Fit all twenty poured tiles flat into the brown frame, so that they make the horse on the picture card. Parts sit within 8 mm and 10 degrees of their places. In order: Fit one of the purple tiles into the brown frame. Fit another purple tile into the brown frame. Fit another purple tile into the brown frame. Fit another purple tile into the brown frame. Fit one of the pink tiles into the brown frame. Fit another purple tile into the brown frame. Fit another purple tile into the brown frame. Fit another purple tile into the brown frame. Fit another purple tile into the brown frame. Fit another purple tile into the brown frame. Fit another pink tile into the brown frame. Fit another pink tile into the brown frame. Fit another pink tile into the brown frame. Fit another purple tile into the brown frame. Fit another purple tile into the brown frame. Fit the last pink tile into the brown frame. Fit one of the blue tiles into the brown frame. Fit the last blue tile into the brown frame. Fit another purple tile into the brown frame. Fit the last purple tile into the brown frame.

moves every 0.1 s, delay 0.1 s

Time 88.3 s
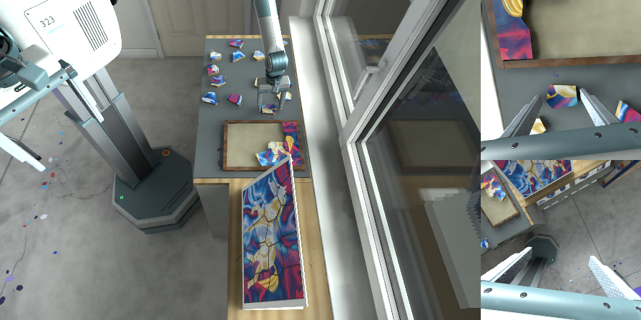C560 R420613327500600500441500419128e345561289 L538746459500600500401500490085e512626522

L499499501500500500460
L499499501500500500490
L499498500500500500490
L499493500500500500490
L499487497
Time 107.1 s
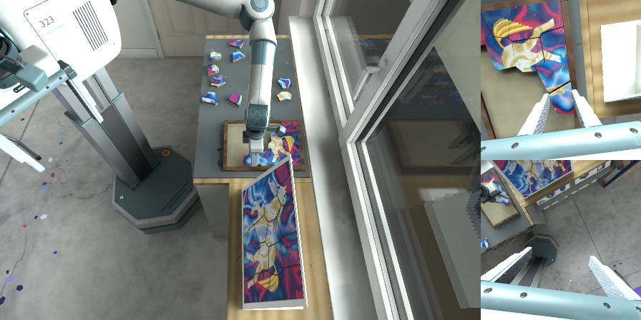C560 R420613326500600500441500419128e345560289 L517739390500600500501500400049e517632468

L499490552
L500491570
L499492581e502486571
L499494587
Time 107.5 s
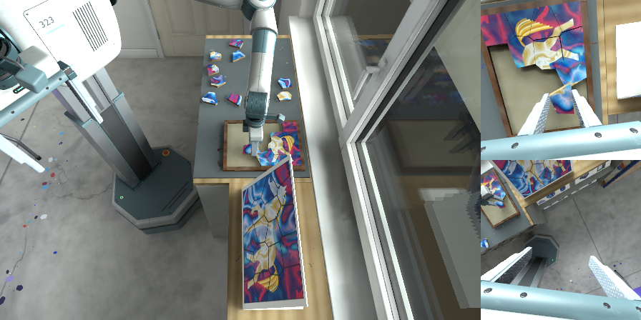C560 R420613326500600500441500419128e345560289 L518736403500600499501499400049e518630480

L498497589
L498501589
L497505588501501500500
L497511583e480494566
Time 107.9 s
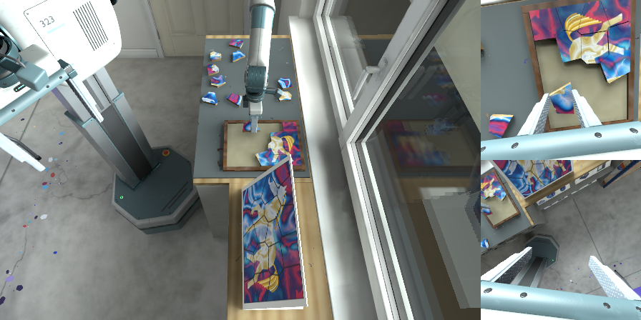C560 R420613327500600500441500419128e345560289 L518735431500600499501499400049e517626506

L498516574e481496553
L498519553
L499519533
L499516516
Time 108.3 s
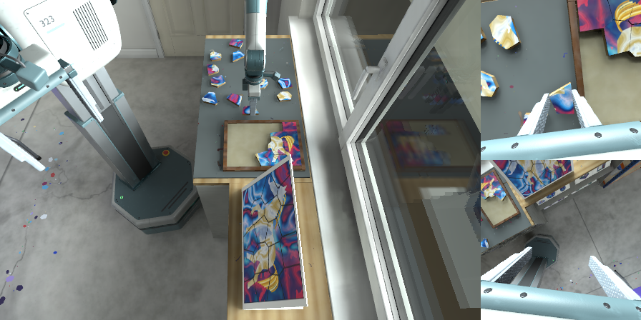C560 R420613327500600500441500419128e345560289 L518740455500600500500500400049e511624525

L499512506
L499507502
L499503500500500500519
hold
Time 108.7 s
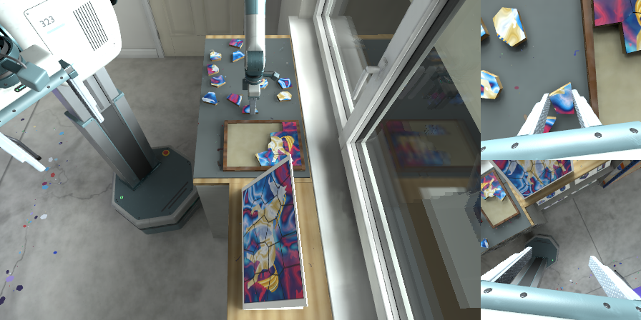C560 R420613326500600500441500419128e345560289 L518745459500600500500500400049e510626527

hold
hold
hold
L499495500
L499491500
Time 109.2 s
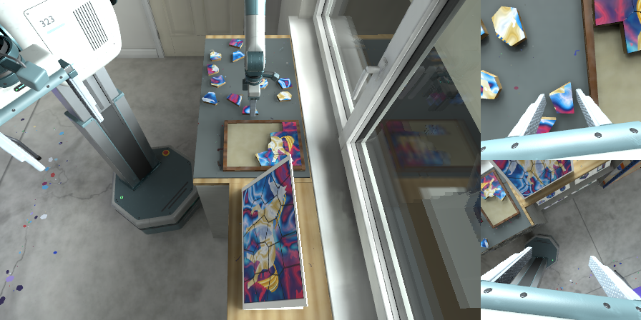C560 R420613327500600500441500419128e345560289 L518745459500600500500500400068e510626526

L499487500
L498485500
L499488500
hold
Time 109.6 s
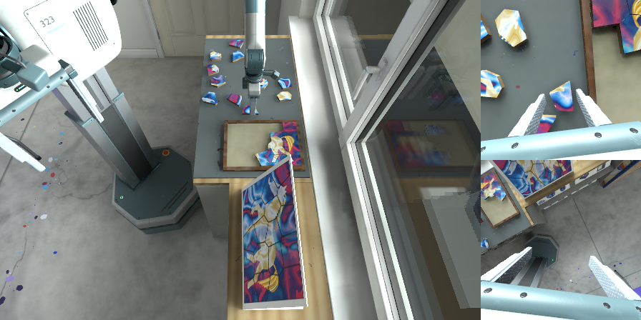C560 R420613327500600500441500419128e345560289 L518742459500600500500500400068e509625528

L499497501
hold
hold
L499507501
L499515502
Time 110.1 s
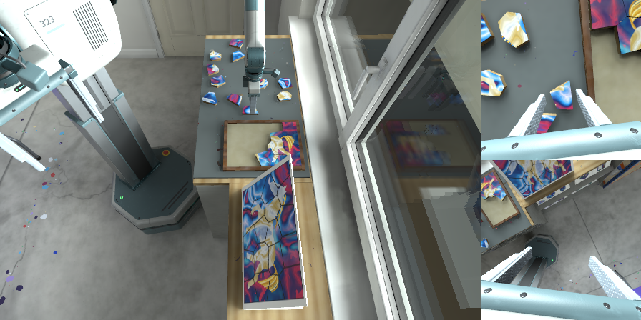C560 R420613327500600500441500419128e345560289 L518741459500600500500500400068e509624528

L499517501
L500513501
hold
L499503500500500500460
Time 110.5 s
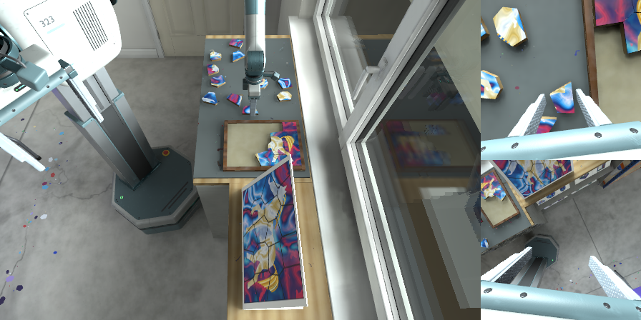C560 R420613327500600500441500419128e345560289 L518745459500600500500500400068e510627527

L499500500500500500460
L499499500500500500460
L499499500500500499490
L499498500500500499490
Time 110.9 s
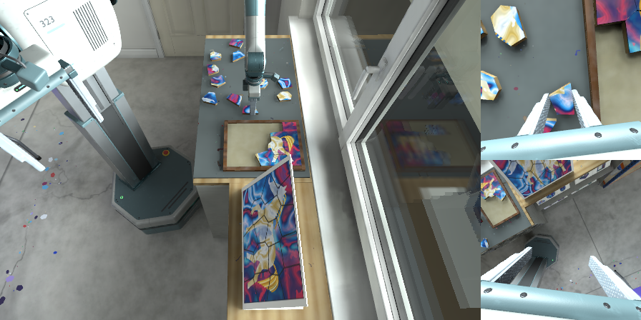C560 R420613327500600500441500419128e345560289 L518746459500600500500500400049e510627526

L499493500500500500490
L499487497
L499478486e505490493
L498472471e510490481
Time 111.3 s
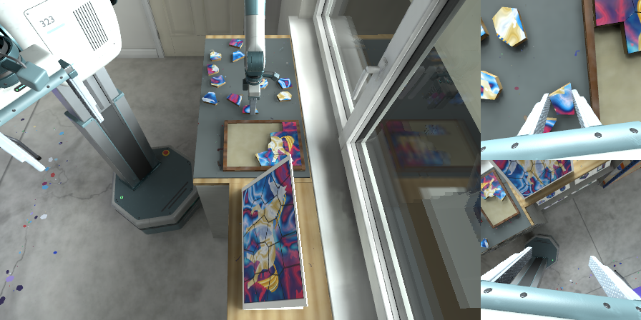C560 R420613327500600500441500419128e345560289 L518745459500600500500500400049e509626527

L498473452e516493464
L499478437e520498448
L499485427
L499490423
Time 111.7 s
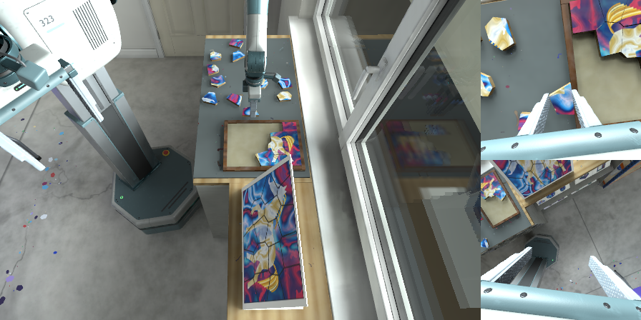C560 R420613327500600500441500419128e345560289 L518737447500600500500500400049e513624518

L498494421
L498498422
L498501422e506511424
L498504423e501512425
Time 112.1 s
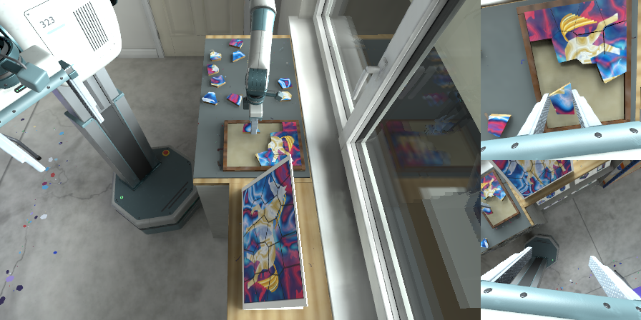C560 R420613326500600500441500419128e345560289 L518735419499600501500501400049e519628491

L498506427499499499500e497513428
L498507436e494513437
L498509453e493513452
L499509470e494511468
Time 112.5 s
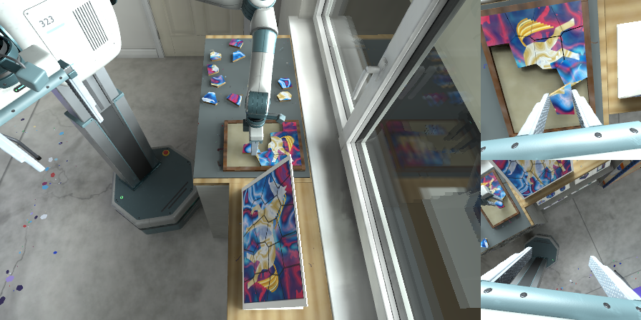C560 R420613326500600500441500419128e345560289 L517737396500600501501501400049e517631470

L499507485
hold
hold
L500499501
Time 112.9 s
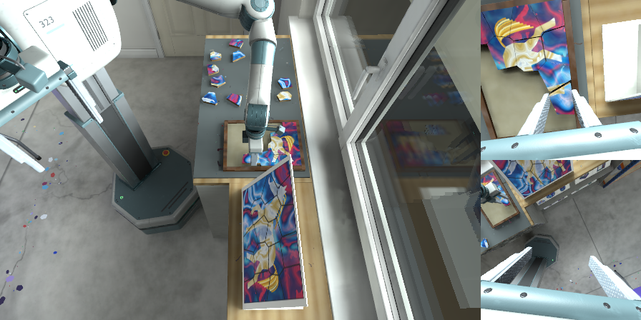C560 R420613326500600500441500419128e345560289 L517739390500600500501500400049e516633466

hold
hold
hold
L500501501500501500500
L500504501
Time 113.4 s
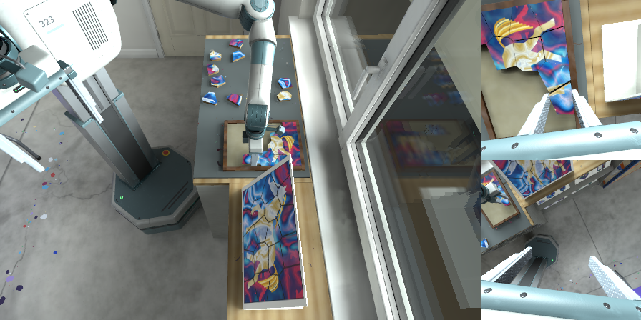C560 R420613326500600500441500419128e345560289 L517739390500600500501500400049e516633466

L500505501
L499506500
L500505500
L500504500
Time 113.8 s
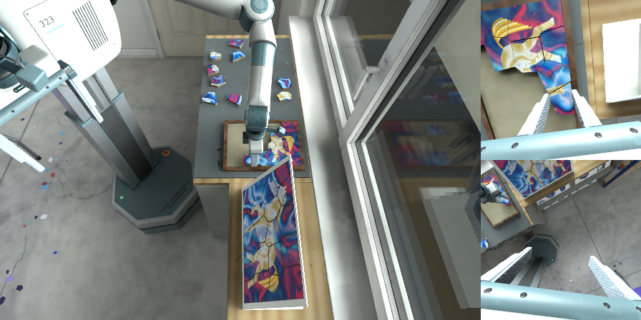C560 R420613326500600500441500419128e345560289 L517741390500600500500500400049e516634466

L501503501
L501502501
L501501501
hold
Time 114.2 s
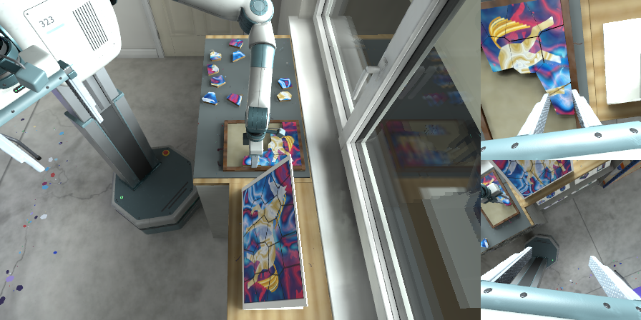C560 R420613326500600500441500419128e345560289 L518743390500600500500500400049e516635465

L500500501
hold
hold
L500501501
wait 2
L500502501499500500510
L500501501499500500508
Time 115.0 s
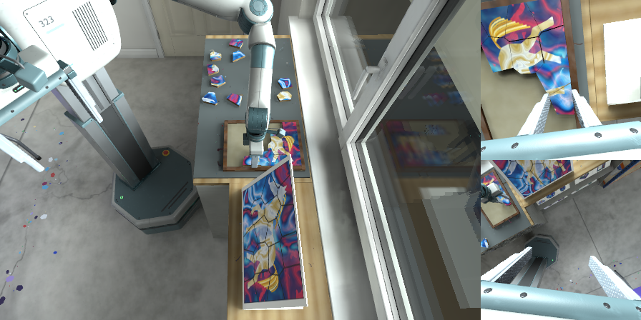C560 R420613326500600500441500419128e345560289 L518743390500600501500501400049e516635465

hold
hold
hold
L499495503500500500500
L499488507500499500500
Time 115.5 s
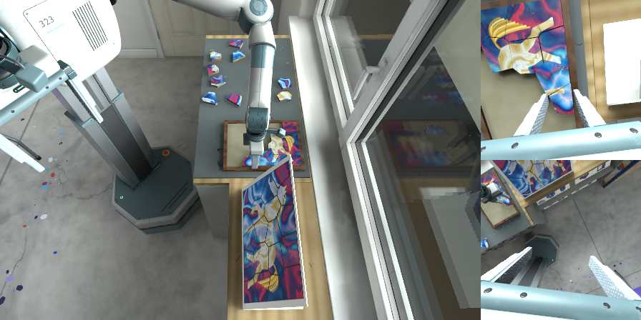C560 R420613326500600500441500419128e345560289 L518743390500600500501500400057e516635465

L497482523500496500500
L495480542500493500506
L492484562500489500500
L490489575500486500505e504487569
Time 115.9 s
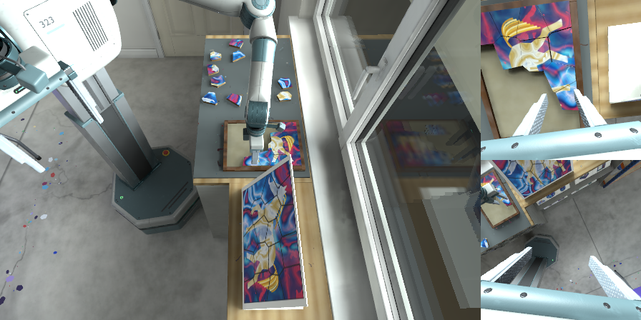C560 R420613326500600500441500419128e345560289 L517738397500600500505500400063e518631476

L490493582500485500500e500487575
L489495585500484501506
L489496585500484501500
L489495585500484501500
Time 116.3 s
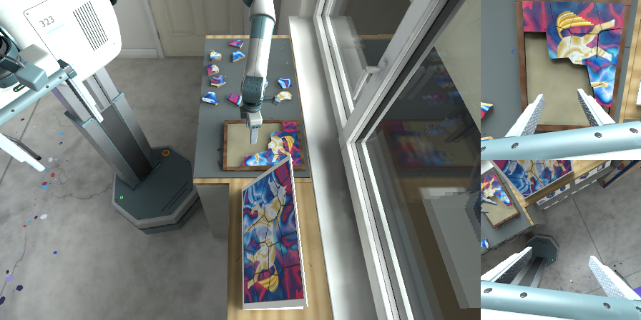C560 R420613327500600500441500419128e345560289 L515736423501600500522500402074e517627502

L489495585500484501500
L489495585501484500500e475488575
L489496585501484500500e470486574
L489496584501485500500e466485571
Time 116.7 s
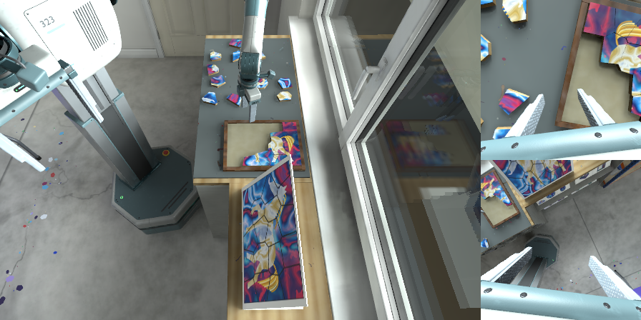C560 R420613327500600500441500419128e345560289 L512734450500600500539500408074e510624527

L489497584500485501500e460485571
L489498584500484501500e457484566
L489498584500484500500
L489499584501484500500
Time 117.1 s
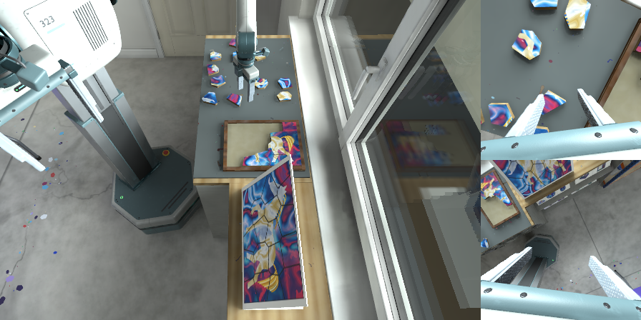C560 R420613327500600500441500419128e345560289 L509734477500600500554500416074e496619550

L488500584501484500500
L489501584501484500500
L489501584500484500500
L490502584500484500500
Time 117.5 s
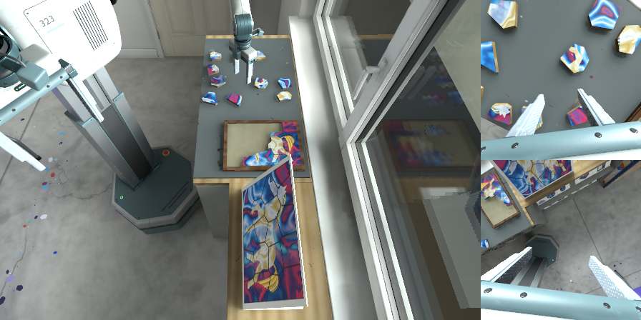C560 R420613327500600500441500419128e345560289 L507734501500600500566500425074e484614564

L489502585500484500500
L489502584500485500500e453484529
L489502584501484500500e454484525
L490503584501484500500e458485521
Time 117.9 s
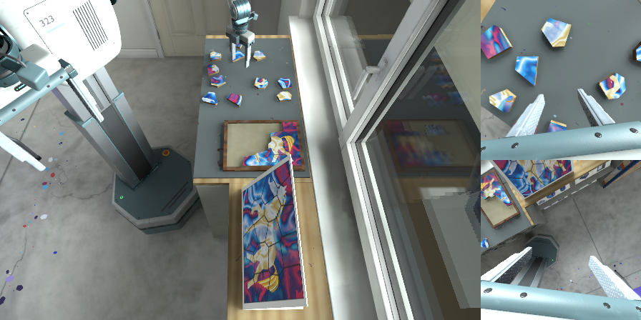C560 R420613327500600500441500419128e345560289 L504735528500600500578500438074e467608576

L489503584500484499500e464486516
L489503583500485499500e468489513
L490505579500485499500e474493510
L491508570501487500500e484499506
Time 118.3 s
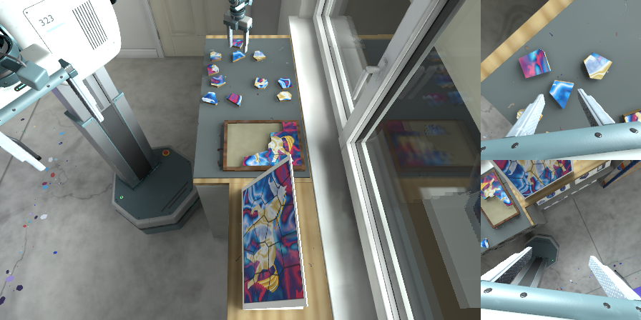C560 R420613327500600500441500419128e345560289 L501736554500600499588500452074e454603582

L493511552501490500500
L496513533
L498510516
hold
